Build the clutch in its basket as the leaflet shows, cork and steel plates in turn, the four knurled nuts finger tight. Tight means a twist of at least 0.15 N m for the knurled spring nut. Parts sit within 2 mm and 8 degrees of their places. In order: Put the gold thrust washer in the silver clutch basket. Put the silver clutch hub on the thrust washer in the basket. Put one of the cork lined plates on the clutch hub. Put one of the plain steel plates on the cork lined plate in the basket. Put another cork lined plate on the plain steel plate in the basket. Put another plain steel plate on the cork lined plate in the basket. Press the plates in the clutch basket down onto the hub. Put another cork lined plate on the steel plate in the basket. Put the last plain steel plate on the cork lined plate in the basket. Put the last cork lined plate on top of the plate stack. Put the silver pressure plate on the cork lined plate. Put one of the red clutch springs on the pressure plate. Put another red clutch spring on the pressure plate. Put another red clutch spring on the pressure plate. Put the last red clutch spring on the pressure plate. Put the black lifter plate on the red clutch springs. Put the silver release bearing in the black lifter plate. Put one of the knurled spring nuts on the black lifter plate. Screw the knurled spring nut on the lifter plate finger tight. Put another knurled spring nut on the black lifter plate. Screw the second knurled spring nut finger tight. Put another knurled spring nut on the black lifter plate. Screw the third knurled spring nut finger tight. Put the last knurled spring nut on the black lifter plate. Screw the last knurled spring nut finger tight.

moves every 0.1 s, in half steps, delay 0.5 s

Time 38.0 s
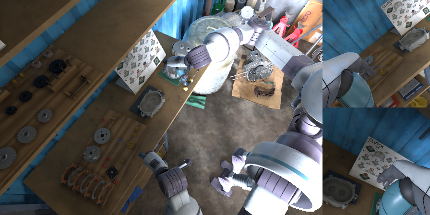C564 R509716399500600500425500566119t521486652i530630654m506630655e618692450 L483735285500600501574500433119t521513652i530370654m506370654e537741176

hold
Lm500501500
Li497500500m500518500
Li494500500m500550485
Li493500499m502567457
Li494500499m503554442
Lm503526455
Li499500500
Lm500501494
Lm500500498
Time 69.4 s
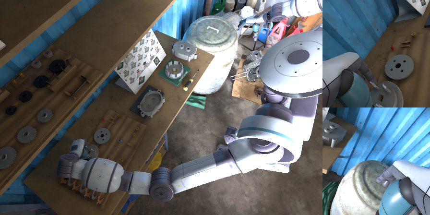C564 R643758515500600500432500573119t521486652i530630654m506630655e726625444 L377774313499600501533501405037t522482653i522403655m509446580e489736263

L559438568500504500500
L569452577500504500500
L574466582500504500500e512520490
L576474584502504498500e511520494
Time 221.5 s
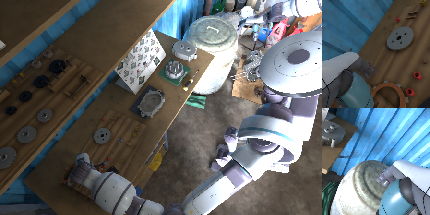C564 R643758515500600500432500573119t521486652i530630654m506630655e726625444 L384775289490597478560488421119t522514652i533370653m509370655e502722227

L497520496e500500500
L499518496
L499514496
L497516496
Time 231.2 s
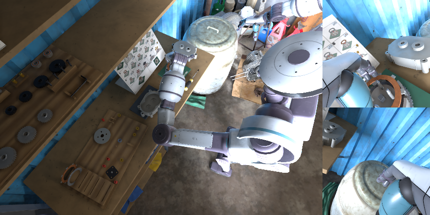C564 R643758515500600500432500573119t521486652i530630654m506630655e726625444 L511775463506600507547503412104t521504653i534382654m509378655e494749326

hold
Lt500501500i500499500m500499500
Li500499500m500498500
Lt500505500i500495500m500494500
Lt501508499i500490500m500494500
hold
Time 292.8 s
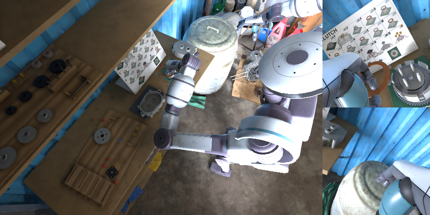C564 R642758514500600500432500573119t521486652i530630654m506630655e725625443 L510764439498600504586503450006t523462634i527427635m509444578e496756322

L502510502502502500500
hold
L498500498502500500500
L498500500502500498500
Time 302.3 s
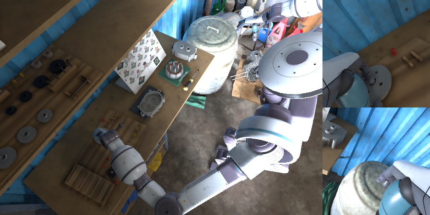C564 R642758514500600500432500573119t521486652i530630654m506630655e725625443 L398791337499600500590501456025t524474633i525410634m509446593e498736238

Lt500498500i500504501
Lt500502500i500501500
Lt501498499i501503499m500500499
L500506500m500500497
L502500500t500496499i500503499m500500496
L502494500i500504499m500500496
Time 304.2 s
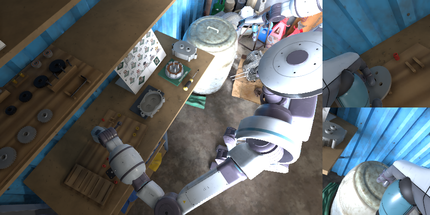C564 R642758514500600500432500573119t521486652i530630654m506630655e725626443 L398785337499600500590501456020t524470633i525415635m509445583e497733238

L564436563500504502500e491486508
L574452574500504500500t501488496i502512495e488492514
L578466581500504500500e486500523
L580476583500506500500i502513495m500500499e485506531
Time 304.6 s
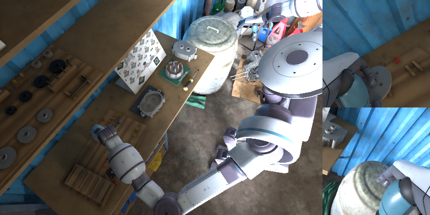C564 R642758514500600500432500573119t521486652i530630654m506630655e725626443 L399779338499600500589501455019t524470634i525415636m509445582e497731238

L580480583500506500500e484508535
L582486583500504500500e483512542
L585492584500504500500e482516548
L583494585500504500500e483516552
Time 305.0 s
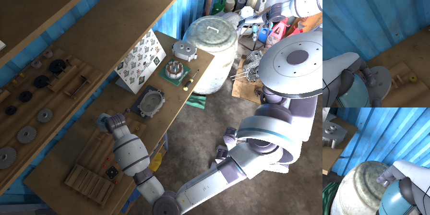C564 R642758514500600500432500573119t521486652i530630654m506630655e725626443 L413767351498600500588502453020t524470634i525415636m509444581e495729239

L583496585500504500500e484518558
L583500585500504500500e483518562
L583500585500504500500e484518566
L583500585500504500500e485520572
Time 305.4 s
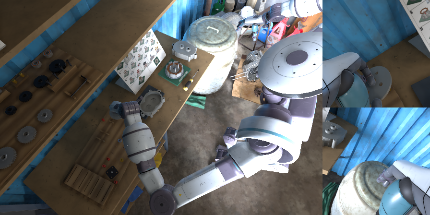C564 R642758514500600500432500573119t521486652i530630654m506630655e725625443 L428764366497600500587502450020t523470634i525415636m509444580e492731246

L581498585500504500500e485518576
L582500583500504500500e488518579
L582498583500504500500e491516583
L583498585500504500500e492516589
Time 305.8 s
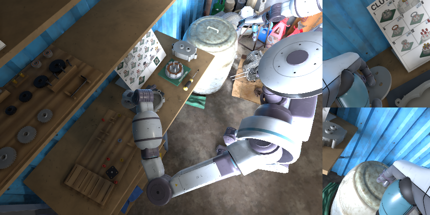C564 R642758514500600500432500573119t521486652i530630654m506630655e725626443 L447763386497600501585503448020t523470634i525415636m509444580e489734258

L583500585500504500500e495516592
L583502585500504500500e499514594
L582500583500504502500e503510595
L582500583500504502500e507510596
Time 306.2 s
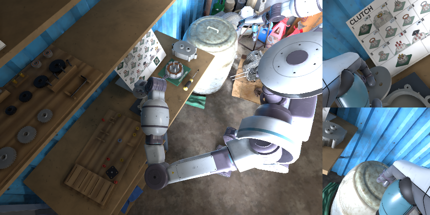C564 R642758514500600500432500573119t521486652i530630654m506630655e725626443 L464763403497600501584503445020t523470634i525415636m509444580e486738273

L583502585500504502500e512510597
L583502585500506502500e516508599
L583506585500506502500e520508598
L582508583502506500500e524508595
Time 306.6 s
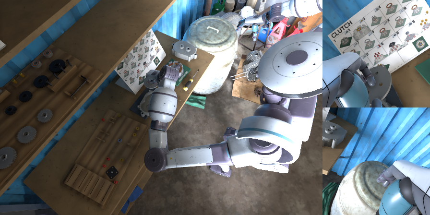C564 R642758514500600500432500573119t521486652i530630654m506630655e725625443 L481763420497600501582503443020t523470634i525415636m509444580e485742292

L580512581e527508593
L577516575500502502500
L562522560500502502500
L540524541
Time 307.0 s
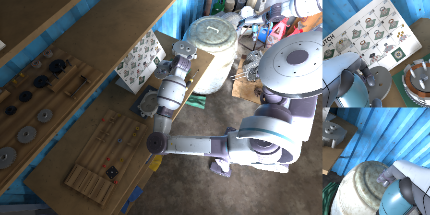C564 R642758514500600500432500573119t521486652i530630654m506630655e725626443 L498764438495600501580504440020t523470634i525415636m509444580e487743313

L520516519
hold
hold
hold
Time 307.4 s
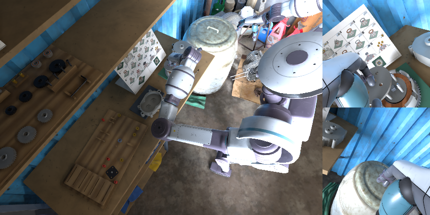C564 R642758514500600500432500573119t521486652i530630654m506630655e725625443 L515767454495600501579505439020t523470634i525415636m509444580e493745332

L500508500504500501500
L500514500504502501500
L500518500504502501500
L498514500t502488496i502513494m500500499
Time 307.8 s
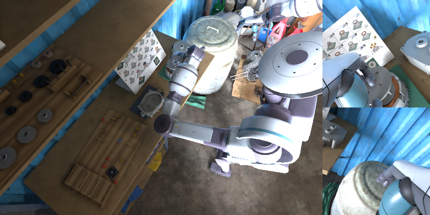C564 R642758514500600500432500573119t521486652i530630654m506630655e725625443 L518769458495600501579505438020t523470634i525415636m509444580e496747338

L500518498e501504496
L500520500e501504496
L500524500e503508495
L500526500e503512495
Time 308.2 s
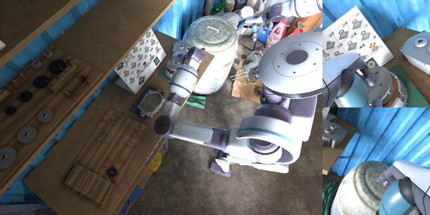C564 R642758514500600500432500573119t521486652i530630654m506630655e725625443 L518771458495600503578506438020t523470634i525415636m509444580e496748337

L500526500e503510495
L500524500
L500514500
hold
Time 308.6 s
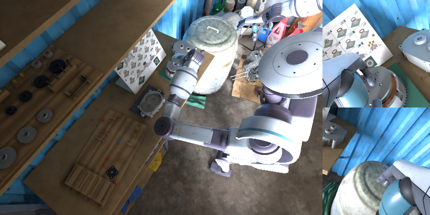C564 R642758514500600500432500573119t521486652i530630654m506630655e725625443 L518775458494600504578507438020t524470634i525415636m509444579e497750336

hold
hold
Lt502491497i502510496
Lt501497499i501503499
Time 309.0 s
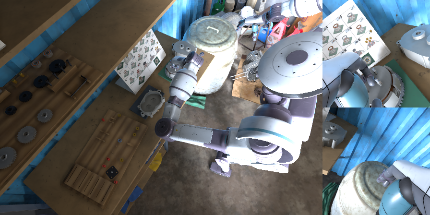C564 R642758514500600500432500573119t521486652i530630654m506630655e725625443 L518780458494600504578507438020t524470634i525415636m509444578e497752335

Lt500501500i500499500
hold
Lt499502500i499499500
Li500498500
Lt500503500i500496500
Lt500503500i499496500
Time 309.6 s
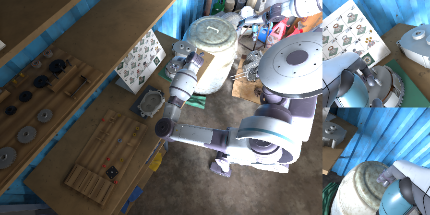C564 R642758514500600500432500573119t521486652i530630654m506630655e725626443 L518780458494600504578507438020t524470634i525415636m509444578e497752334

hold
hold
L500502500i500499500
L500484498
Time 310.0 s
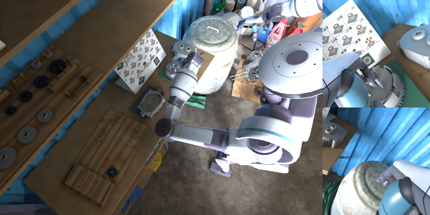C564 R642758514500600500432500573119t521486652i530630654m506630655e725625443 L518780458494600504578508438023t524472634i525413636m509444578e497752334

L495462495
L472442481500502498500m500501504
L446442461498504498500m500500507e466464457
L423452445498506498500i500500499m500500507e461464432
L411466437500508500500m500500508e464472415
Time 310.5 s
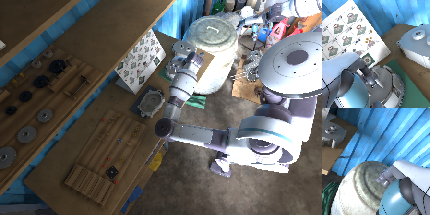C564 R642758514500600500432500573119t521486652i530630654m506630655e725625443 L518780458494600504578508438027t524475634i525410636m509444578e497752334

L407478436500510498500m500500507e469480408
L409486435500510498500t501499499m500501506e473482405
L409490435500510498500
L407492434500510498500
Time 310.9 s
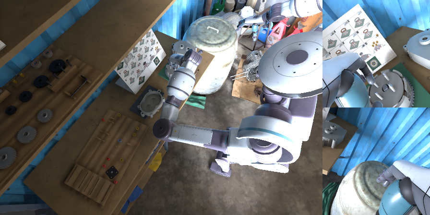C564 R642758514500600500432500573119t521486652i530630654m506630655e725625443 L515772456494600504577507437027t524475634i525409636m509445581e494748331

L407494434498510498500
L407496434500508498500e491480416
L407498436500508500500e493478420
L405498434500508500500e496480423
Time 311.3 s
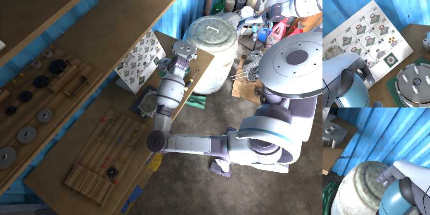C564 R642758514500600500432500573119t521486652i530630654m506630655e725626443 L494765441495600504573506432027t524475634i525409635m509445591e487743313

L407500434500508500500e500484431
L407502434500506498500e502484435
L407498436500506498500
L407498436500508500500
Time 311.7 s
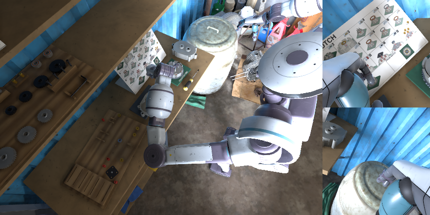C564 R642758514500600500432500573119t521486652i530630654m506630655e725625443 L475764428497600503568504427026t524474633i525409635m509446593e484739294

L409502433500508500500
L407500434500508500500
L407502434500508498500e502480465
L407502436500508500500
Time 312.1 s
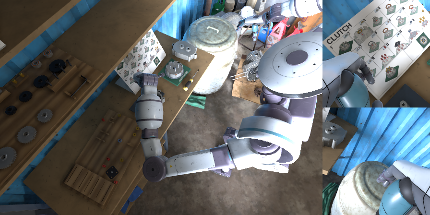C564 R642758514500600500432500573119t521486652i530630654m506630655e725625443 L456764414497600503564504423026t524474633i525409635m509446593e484735280

L407504436500508500500
L409508435498508500500
L409512435498508500500
L409514435498510500500
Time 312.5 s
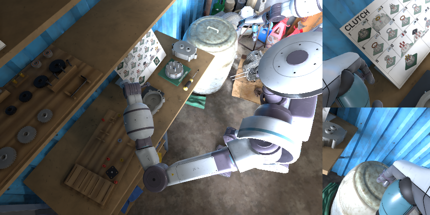C564 R642758514500600500432500573119t521486652i530630654m506630655e725626443 L436764401498600502559503419026t524474633i525409635m509446593e485733270

L409520435500510498500e495490505
L409528437500510500500
L416540442498508500500
L428550450498506500500
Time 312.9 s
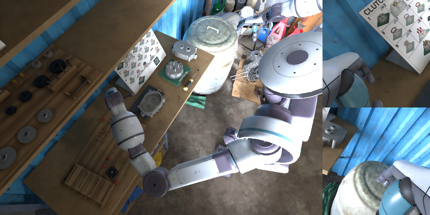C564 R642758514500600500432500573119t521486652i530630654m506630655e725626443 L417765387498600502554502416026t524474633i525409635m509446593e485730265

L451552466
L474548482500502502500
L493530495
L500512498
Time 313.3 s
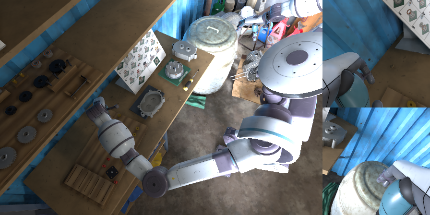C564 R642758514500600500432500573119t521486652i530630654m506630655e725625443 L400768375500600501549501413026t524474633i525409635m509446593e484728266

hold
L500500500498500500500
hold
hold
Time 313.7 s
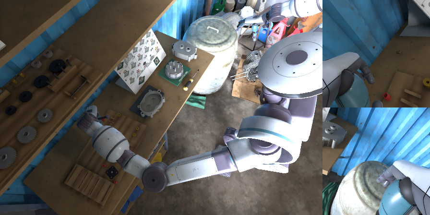C564 R642758514500600500432500573119t521486652i530630654m506630655e725625443 L387779366500600501545501411026t524474633i525409635m509446593e484731271

L503516506t500498500i500502500
L508530511t500495500i501505500
L508538513
L506532509i501505500
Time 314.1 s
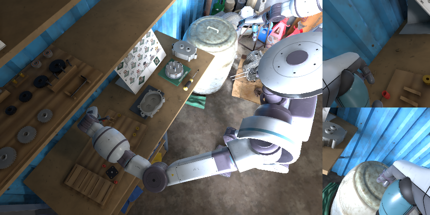C564 R642758514500600500432500573119t521486652i530630654m506630655e725625443 L387781366499600501544501410026t524474633i525409635m509446593e484732271

L503530506i500505500
L502526502t499498500i500505500e502504500
L500514500
Lt500497500
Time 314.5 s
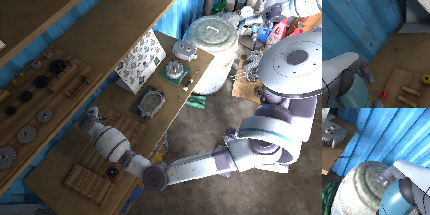C564 R642758514500600500432500573119t521486652i530630654m506630655e725625443 L387783367499600500544501410024t524473633i525410635m509446593e484733272

Lt500497500
Lt501500500i500501500
Lt500501500
Lt500498500i500504500
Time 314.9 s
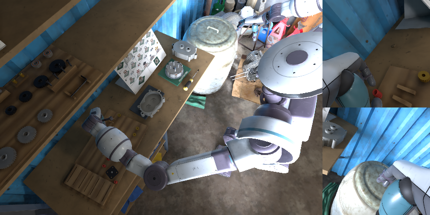C564 R642758514500600500432500573119t521486652i530630654m506630655e725625443 L388790368499600500544500410016t524469633i526418635m509446593e485735273

L502500502t500496500i501504500
Li501504500
Lt500496500i501504500
Li500504500
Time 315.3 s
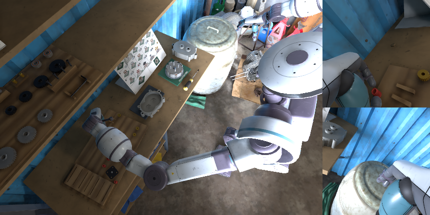C564 R642758514500600500432500573119t521486652i530630654m506630655e725625443 L388791368499600500544501410013t524466633i526420635m509446593e485735273

Lt500497500i500504500
Lt500497500i500504500
Lt500499500i500499500
Lt500499499i500501499
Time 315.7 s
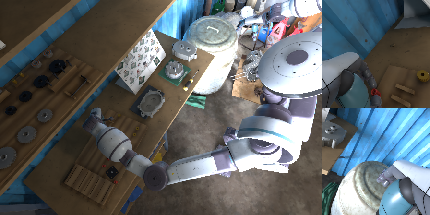C564 R642758514500600500432500573119t521486652i530630654m506630655e725625443 L388791368499600500544501410007t524463633i527424635m509446593e485735273

Lt500497498i500503498m500500497
Lt500496498i501505498m500501496
hold
L500494500t501495498i501505498m500500496
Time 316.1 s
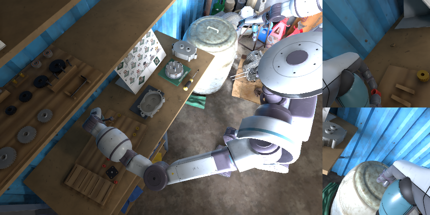C564 R642758514500600500432500573119t521486652i530630654m506630655e725625443 L388791368499600500544501410003t524460633i527428635m509446593e485735273

L500488500m500500496
L500480500t501495499m500500496
L500476500m500500496
L500472498m500500496
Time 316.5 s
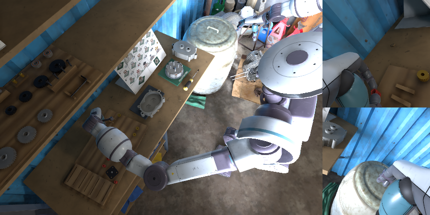C564 R642758514500600500432500573119t521486652i530630654m506630655e725625443 L388791368499600500544501410001t524459632i527428635m509446590e485735273

L500472498
L500480500i501505498m500499497
hold
hold
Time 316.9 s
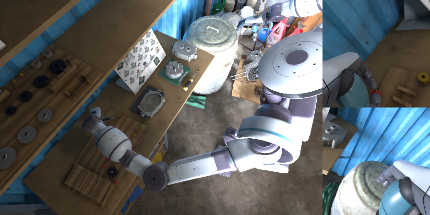C564 R642758514500600500432500573119t521486652i530630654m506630655e725625443 L388788368499600500544501410001t524459632i527429635m509447585e485734272

Lm500499498
L500496500
L504480501
L509460506
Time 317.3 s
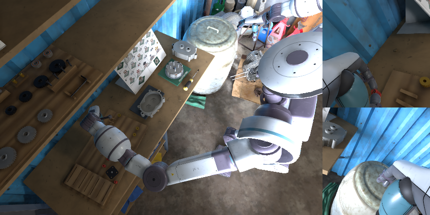C564 R642758514500600500432500573119t521486652i530630654m506630655e725625443 L388783368499600500544501410001t524459633i527429635m509446581e484733272

L526440522
L546434538500502500500
L565440553e498480488
L574454562
L581464566
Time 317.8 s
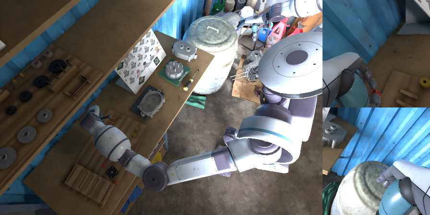C564 R642758514500600500432500573119t521486652i530630654m506630655e725625443 L389782369499600500544501410002t524459633i527429635m509445579e484732271

L584476568500502498500
L584482570
L584488570502502498500e497502515
L586492572e495502519
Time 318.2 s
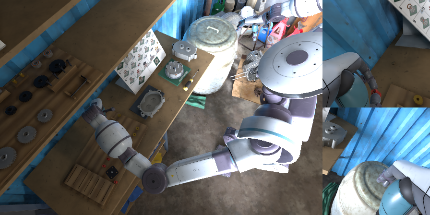C564 R642758514500600500432500573119t521486652i530630654m506630655e725625443 L397769375499600500544501410002t524459633i527429635m509445578e484728269

L586492570500502500500e496504525
L586496572500504500500e498508531
L586498570
L586502572
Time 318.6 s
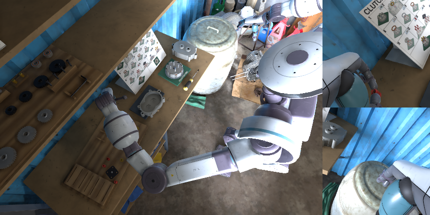C564 R642758514500600500432500573119t521486652i530630654m506630655e725626443 L414763389499600500543500410002t524459633i527429635m509445578e483728270

L584498572
L586500572500502498500
L586500570e497506551
L586500570500502500500e498504553
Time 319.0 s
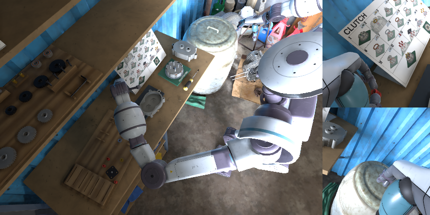C564 R642758514500600500432500573119t521486652i530630654m506630655e725625443 L432761404499600501542501409002t524459633i527429635m509445578e483729275

L586500570e498506557
L586502572e501510563
L586502572500502500500e504508566
L584500572
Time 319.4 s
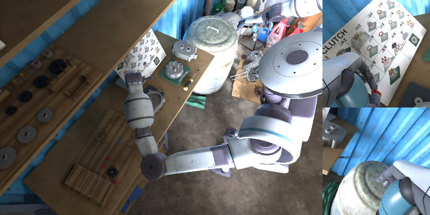C564 R642758514500600500432500573119t521486652i530630654m506630655e725626443 L450762419499600500541501409002t524459633i527429635m509445578e482732285

L586502570500502500500
L586506570500502500500
L586508570
L584512568e516508574
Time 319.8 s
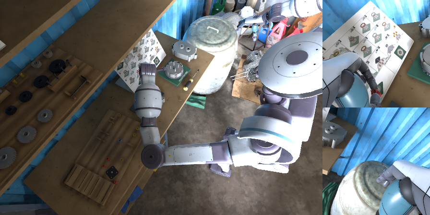C564 R642758514500600500432500573119t521486652i530630654m506630655e725625443 L468762433499600500540500408002t524459633i527429635m509445578e482733297

L577516565e517506568
L560520550
L541522533502502500500
L519516515
